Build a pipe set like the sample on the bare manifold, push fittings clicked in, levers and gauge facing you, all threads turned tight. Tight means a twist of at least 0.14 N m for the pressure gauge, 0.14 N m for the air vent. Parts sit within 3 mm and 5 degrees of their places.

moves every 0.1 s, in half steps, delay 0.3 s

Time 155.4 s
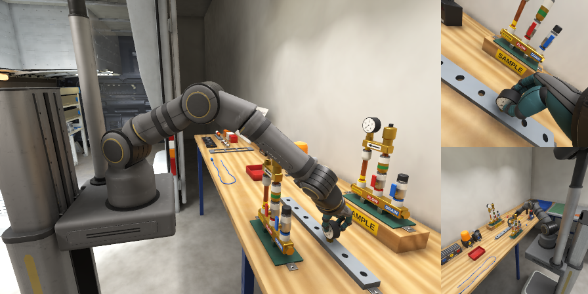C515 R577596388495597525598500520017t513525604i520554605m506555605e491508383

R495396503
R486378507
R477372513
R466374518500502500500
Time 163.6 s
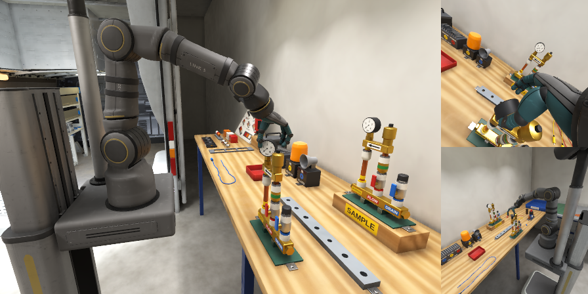C515 R539541415495597525598499521060t510501604i520574605m505574605e442473400

R551500481t502505500
R542500463t499505500
R525502449t497505500
R506502442t496503500
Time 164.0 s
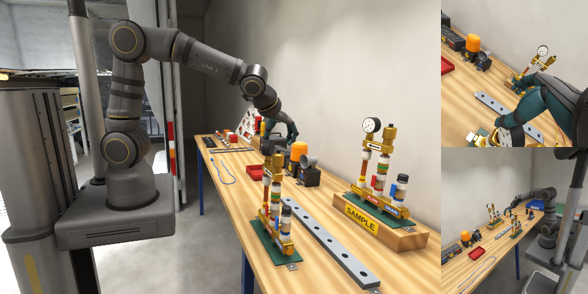C515 R547541419495597525598500521062t516500604i520574605m505574605e450475400

R483502449t495501500
R465500459
R451500476t496498500
R448500493
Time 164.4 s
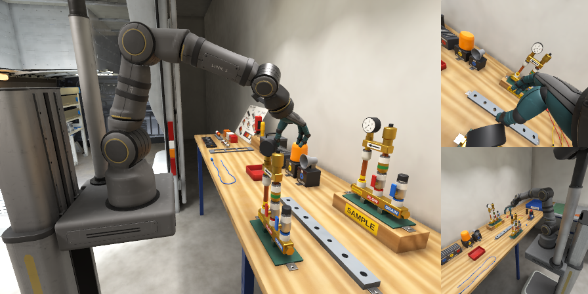C515 R551541410495597525598500520055t515507605i520574605m505574605e453475398

R449500515t499496500
R460500532t500496500
R475500547t501496500
R494500554t502496500
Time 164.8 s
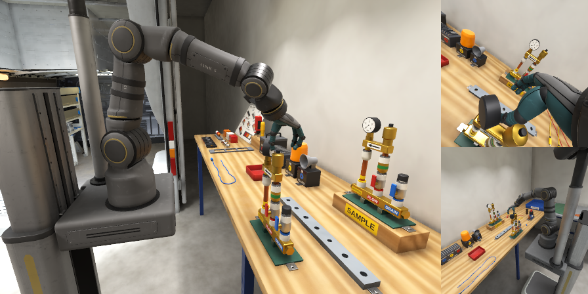C515 R543541407496597525598499520055t510507605i520574605m505574605e445474399

R515500551t503497500
R531500543t504499500
R528500527t504501500
Rt504503500
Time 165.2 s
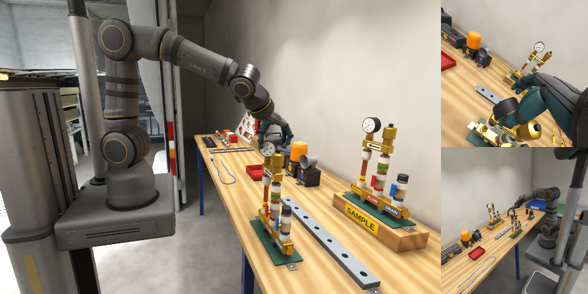C515 R538541414495597525598499521060t509502604i520574605m505574605e442473400

R505500502t502504500
Rt501504500
Rt500504500
R506500499
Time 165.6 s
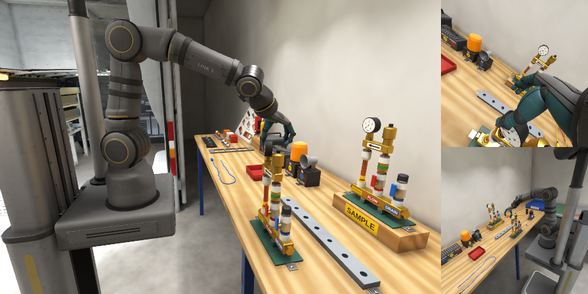C515 R542541419495597525598500521061t514501604i520574605m505574605e445474400

R522500499t500503500
R540500495t499503500
R549500482t499503501
R545500468t498503501
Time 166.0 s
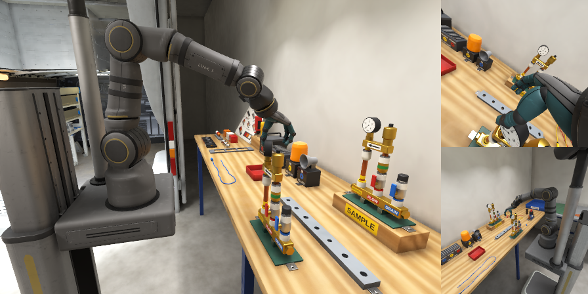C515 R543542419495597525598499521059t514503604i520574605m505574605e446474400

R529502453
R512502446t496502500
R490502445t496500500
R472500454t496499499
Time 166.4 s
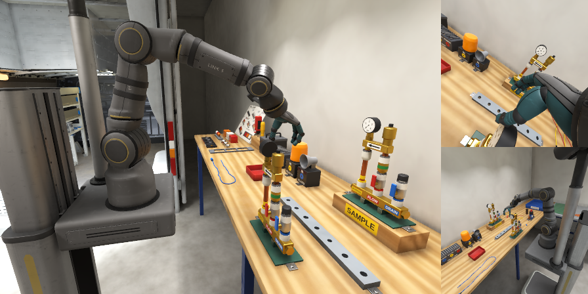C515 R550541416495597525598500520056t516505605i520574605m505574605e453475399

R455500470t497497499
R448500489t498496499
R448500511t499495500
R455500527t500495500
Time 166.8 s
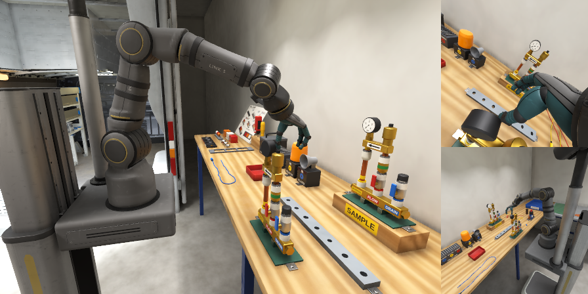C515 R548542407495597525598499520053t512508605i520574605m505574605e450475398

R471500542t501495500
R485500549t503496500
R495500537
R499500516t504500500
